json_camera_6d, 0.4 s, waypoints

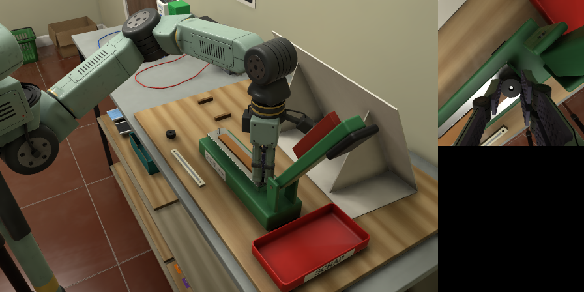R 96 49 799, 3 79 61, -26 59 -76, 25. Camera 638, -3 -79 -61
{"arm": {"position": [0.096, 0.049, 0.799], "rotation": [0.966, 0.132, -0.223, -0.257, 0.594, -0.762], "gripper": 0.025}}

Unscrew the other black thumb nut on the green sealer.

{"arm": {"position": [0.096, 0.049, 0.799], "rotation": [0.787, -0.397, 0.472, 0.616, 0.466, -0.635], "gripper": 0.019}}
